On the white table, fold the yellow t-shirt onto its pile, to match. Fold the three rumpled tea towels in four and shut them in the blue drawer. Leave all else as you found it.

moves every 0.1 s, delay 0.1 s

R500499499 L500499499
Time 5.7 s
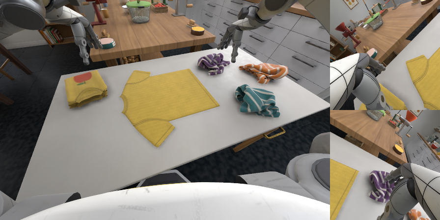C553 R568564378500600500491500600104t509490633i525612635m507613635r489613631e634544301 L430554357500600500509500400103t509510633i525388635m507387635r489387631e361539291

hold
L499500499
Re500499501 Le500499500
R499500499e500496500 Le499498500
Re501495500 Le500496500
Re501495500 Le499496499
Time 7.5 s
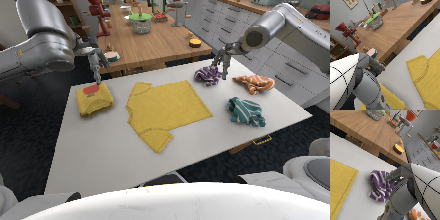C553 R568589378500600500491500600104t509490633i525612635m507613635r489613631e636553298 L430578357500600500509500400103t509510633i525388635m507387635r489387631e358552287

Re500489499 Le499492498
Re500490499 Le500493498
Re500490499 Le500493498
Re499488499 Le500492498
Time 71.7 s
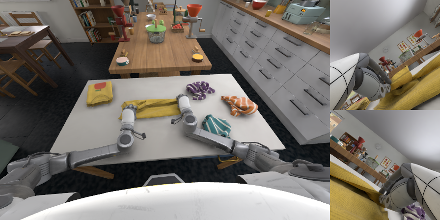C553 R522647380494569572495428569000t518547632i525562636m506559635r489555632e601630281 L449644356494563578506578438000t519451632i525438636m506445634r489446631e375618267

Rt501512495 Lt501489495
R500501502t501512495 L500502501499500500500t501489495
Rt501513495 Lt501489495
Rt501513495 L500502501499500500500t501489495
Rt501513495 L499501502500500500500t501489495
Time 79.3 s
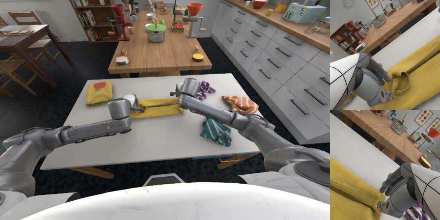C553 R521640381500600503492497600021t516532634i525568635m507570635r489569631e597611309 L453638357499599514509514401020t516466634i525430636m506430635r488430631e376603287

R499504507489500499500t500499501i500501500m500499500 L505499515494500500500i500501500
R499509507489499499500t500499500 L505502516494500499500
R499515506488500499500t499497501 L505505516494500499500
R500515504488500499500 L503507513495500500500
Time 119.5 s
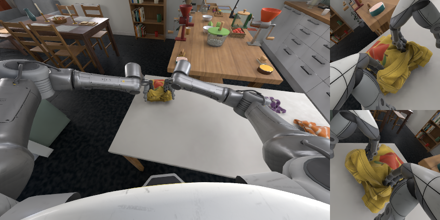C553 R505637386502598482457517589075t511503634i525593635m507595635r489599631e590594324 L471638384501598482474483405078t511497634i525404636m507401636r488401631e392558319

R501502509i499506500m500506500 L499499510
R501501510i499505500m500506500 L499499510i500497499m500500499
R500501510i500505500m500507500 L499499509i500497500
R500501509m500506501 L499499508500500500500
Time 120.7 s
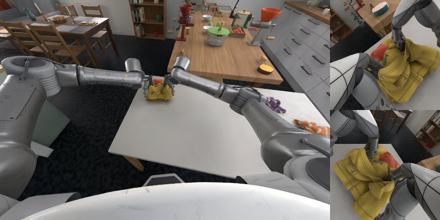C553 R505638395502598482458517589080t511503634i525599636m507600635r489599631e586592327 L470637392501598482474483405079t511497634i525401635m507402635r488401631e397556322

L500499499
Ri500501500m499502500 Lt500498500i500501500m500501500r500501500
R501500500 L500498499t501495500i499505500m500505500r500504500
R501499500 L500498499t501494500i499506500r500505500
R500498500i500501500 L500497499t501494500i500506500m500505500r500505500
R500497500 L501497499t501495500i500506500m500505500r500505500
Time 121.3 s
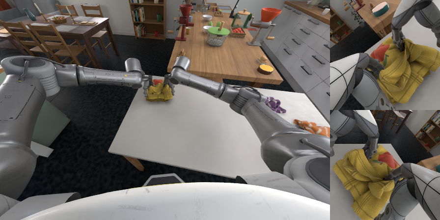C553 R506638395502598482458517589080t511503634i525599635m506599635r489599631e586592327 L470637392501598482474483405071t512493634i525405635m507405635r488404631e396556321

R500497500 L501496499t501496500i500505500m500505500r500505500
R501497500m500501500 L501496498t500495500m500501500r500506500
R500496500i500500499 Lt500500501i500501500r500501500
R500496501501500500500i500499500m501499500 L501497498t500500501m500500501
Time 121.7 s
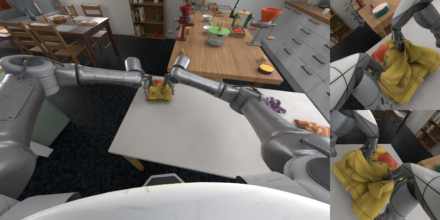C553 R506637395502598482458518589081t511503634i525600635m506601635r489599631e585591327 L470636392501598482474483405060t512487634i525411635m507410635r488411631e396555321

R500497501 L501497499t500501500m500502500r500499500
R500497500m500498500 L501497499m500502500
R500496500m500499500 L501497498m500501500
L501497498i500501500r500501500
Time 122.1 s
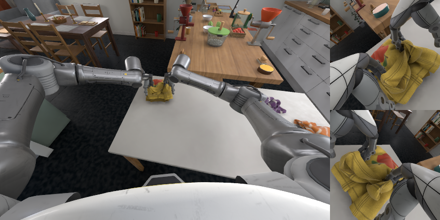C553 R506635396502598482458517589080t511503634i525598635m506599635r489599631e585590327 L470635392501598482474483405060t512487634i525411635m507411635r488411631e396555321

R500497500 Lt501496500i500504500m500504500r500504500
R500497501 L501498498t501493500i500508500m500507500r500507500
R500496501 L502498498t502490500i500510500m500510500r500510500
R500496500 L502498498t502489500i500511500m500511500r500511500
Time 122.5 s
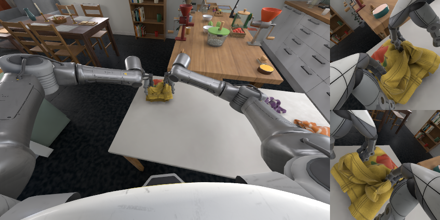C553 R506635396502598482458517589080t511503634i525598635m506599635r489599631e585590328 L471634391501598482474483405050t513483634i525417635m507416635r488416631e396555321

R500497500 L502498498t500499500i500501500m500501500r500505500
R500497501 L502498498t500494499i500503499m500501499r500505500
R500497501 L502498498t500501500i500502500m500502500r500502500
R500497501 L502498498t500497500i500504500
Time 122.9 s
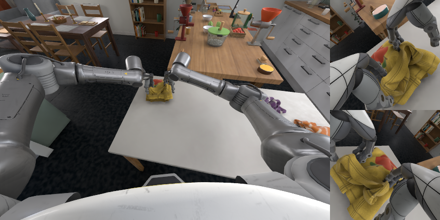C553 R506634397502598482458517589080t511503634i525599635m506599635r489599631e585589328 L472634391501598482474483405039t514477634i525422635m507421635r488424631e397554321

R500497500 L502498498t500498501m500504501
R500497500 Lt500494500i500502500m500501500r500503500
R500497501 L501499498t500501500i500499500r500501500
R500498501 Lt500499500i500502500m500503500r500504500
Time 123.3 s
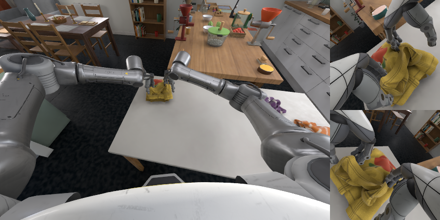C553 R506633398502598482458517589080t511503634i525599635m506599635r489599631e584589328 L472634391501598482474483405029t515472634i525426635m507426635r489427631e397554322

R500498501 L501499499t501496500i500504500m500505500r500505500
R500498501 Lt501496500m500505500r500505500
R500498501 L501499500t501495500i500504500m500505500r500505500
R500499502 L501500501t501496500i500504500m500505500r500505500
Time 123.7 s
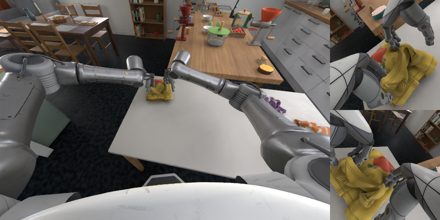C553 R506632399502598482458517589080t511503634i525599635m506599635r489599631e584588329 L473634391501598482474483405023t515469634i525430635m507430635r489432631e397554322

R501499502 Li500504500m500505500r500505500
R501499502 L500500500t501496500i500504500m500505500r500505500
L500500500t501496500i500504500m500505500r500505500
Li500504500m500505500r500506500
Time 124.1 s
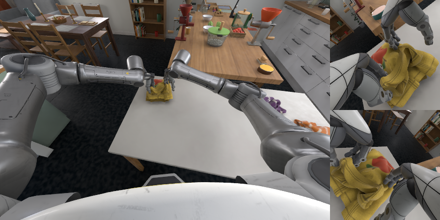C553 R506632400502598482458517589080t511503634i525599635m506599635r489599631e583588329 L473634391501598482474483405013t516465634i525434635m507437635r489438632e398555322

Lt501496500i500505500m500505500r500506500
Lt501496500i500505500m500505500r500506500
Lt501496500i500505500m500505500r500506500
Lt501496500i500506500m500506500
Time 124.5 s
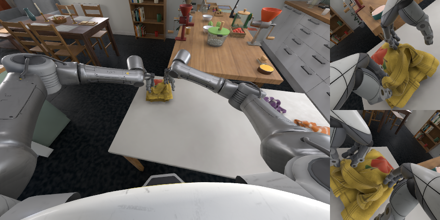C553 R506632400502598482458517589080t511503634i525599635m506599635r489599631e583588329 L473634392501598482474483405004t517461634i525439636m507443636r489445632e398555322

Lt501495500i500507500m500506500
Lt501494500i499508499
Li499508498
Lt501488496i498509497m499505497
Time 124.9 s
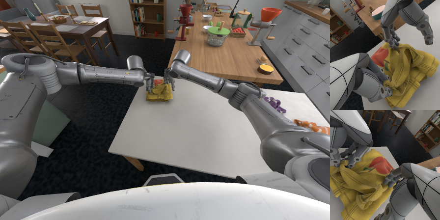C553 R506632400502598482458517589080t511503634i525599635m506599635r489599631e583588329 L473634392501598482474483405000t516461636i526443637m507447637r489449632e398555322

Lt503479493i497512496m499507496
Lt503474490i496515494m499508495
Lt503475491
Rt500499499i500498500m500499500r500499500 Lt503476490
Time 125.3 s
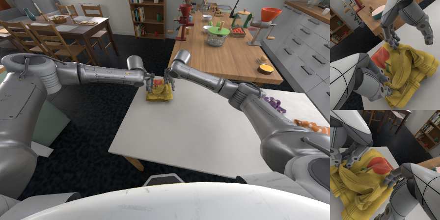C553 R506632400502598482458517589080t511503634i525599635m506599635r489599631e583588329 L473634392501598482474483405000t517459635i526445636m506452634r489449632e398555322

R499500498t500502500i500496500m500496500r500496500 Lt503476491
R498501498t501503500 Lt503476491i494513495
R498502498m500499500r500495500 Lt503476491
R498502498t500508500i500496500m500499500r500495500 Lt503476490i495514494
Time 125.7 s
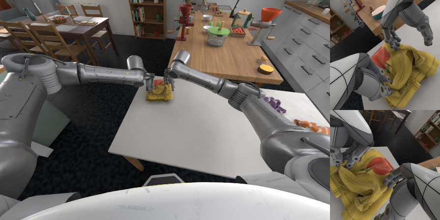C553 R505633400502598482458517589074t511505634i525595635m506596635r489595631e583588329 L473634392501598482474483405000t517458635i525444636m506453633r489449632e398555322

R498502497t500501500i500499500r500500501 Lt503477491
R499502497t500502500i500498500m500498500r500501500 Lt503477491m500502499
R499501497500500501500t500498500i500502500m500499500r500502500 Lt502478491
R499500497i500499500m500499500r500500499 Lt502478491
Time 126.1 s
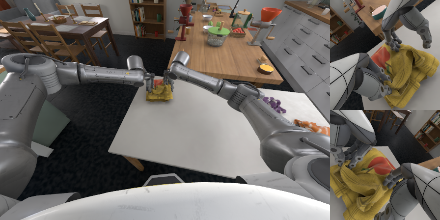C553 R505634399502598482458517589069t512508634i525593635m506594635r489594631e583589328 L473634392501598482474483405000t517457635i528443636m506453633r489449632e398555322

R499500497t501503500i500495500m500496500r500496500 Lt502478491
R499499496t501507500m500495500r500495500 Lt502478491
R499499496t501509500i500495500m500495500r500495500 Lt502478491
R499499496501501500500t501504500i500496500m500495500r500495500 Lt502478491
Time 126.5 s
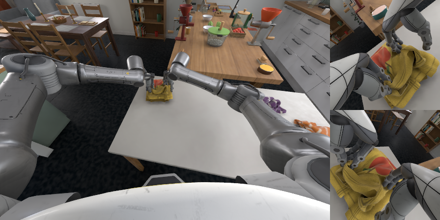C553 R504634398501598482457516589059t512514634i525588635m506590635r489590631e583590328 L473634392501598482474483405000t517457635i528443636m506453633r489449632e398555322

R499499496t501503500m500495500r500495500 Lt502478491
R499498496500500500500t500503500i500497500m500498500r500494500 Lt502478491
R499498496t500499500i500499500m500499500r500499500 Lt502478491
R499498496t500501500m500499500r500499500 Lt502478491
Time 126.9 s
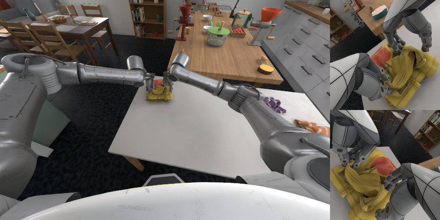C553 R504634397501598483458516589052t513517634i525585635m506586636r489584631e584590328 L473634392501598482474483405000t517457635i528443636m506453633r489449632e398555322

R499498496r500501500 Lt502478491
R499497496 Lt502478491
R500498496 Lt502478491
R499498496t500501500i500499500m500499500r500499500 Lt502478491
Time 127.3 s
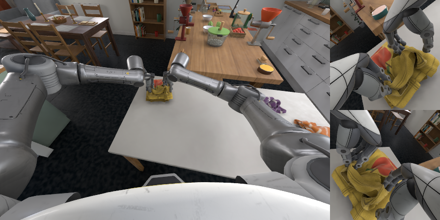C553 R503634396501599483458516589052t513517634i525585635m506585636r489585631e584590328 L473634392501598482474483405000t517457635i528443636m506453633r489449632e398555322

R499498495t501504500i500496500m500495500r500495500 Lt502478491
R499497495t501507500i500492500m500492500r500492500 Lt502478491
R499498496t502510500i500490500m500490500r500490500 Lt502478491
R499497496t500501500i500499500m500499500r500495500 Lt502478491
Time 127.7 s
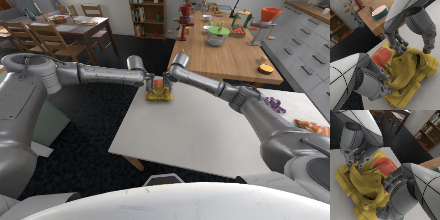C553 R503633394501599483458516589041t514522634i525579635m506579636r489579631e584590327 L473634392501598482474483405000t517457635i528443636m506453633r489449632e398555322

R498497496t500507498i500497499m500498499r500495500 Lt502478491
R498497497t500501500i500498500m500497500r500498500 Lt502478491
R498498497t501503500i500496500m500495500r500495500 Lt502478491
R498498497t500502501i500497500m500495500r500495500 Lt502478491
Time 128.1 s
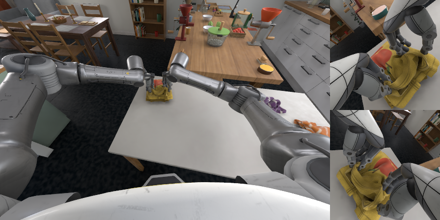C553 R502632393501598483458516589031t515527634i525575635m506574635r489572631e584590327 L473634392501598482474483405000t517457635i528443636m506453633r489449632e398555322

R498498499t501503500i500495500m500495500r500495500 Lt502478491
R499499500t501504500m500495500r500495500 Lt502478491
R499500501t501504500i500496500m500495500r500495500 Lt502478491
R499500502i500495500m500495500r500495500 Lt502478491
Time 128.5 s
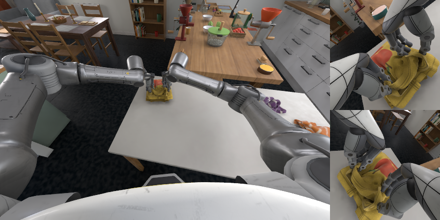C553 R502632394501598483458516589022t515531634i525570635m506568635r489565631e584590328 L473634392501598482474483405000t517457635i528443636m506453633r489449632e398555322

R499500501t501504500m500495500r500495500 Lt502478491
Rt501504500i500495500m500495500r500495500 Lt502478491
R500499499t501504500i500495500m500495500r500495500 Lt502478491
Rt501504500i500495500m500495500r500495500 Lt502478491
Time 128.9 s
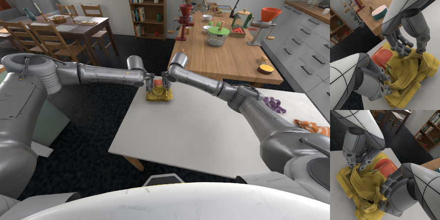C553 R501633394501598483458516589013t516535634i525565635m506563636r489560631e583590328 L473634392501598482474483405000t517457635i528443636m506453633r489449632e398555322

Rt501504500i500495500m500494500r500495500 Lt502478491
Ri500494500m500494500r500495500 Lt502478491
Rt501504501i500494500m500494500r500495500 Lt502478491
Rt501504500i500494499m500494499 Lt502478491
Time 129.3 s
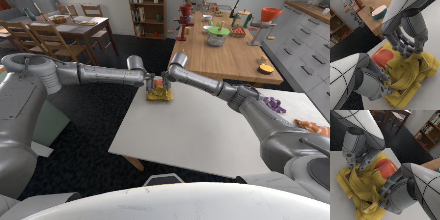C553 R501633394501598483458516589001t517539634i525558636m506555636r489553632e583590328 L473634392501598482474483405000t517457635i528443636m506453633r489449632e398555322

Rt501505500i500494499 Lt502478491
Rt501506500i500495499 Lt502478491
Rt501506500 Lt502478491
Rt501507500m500499500 Lt502478491
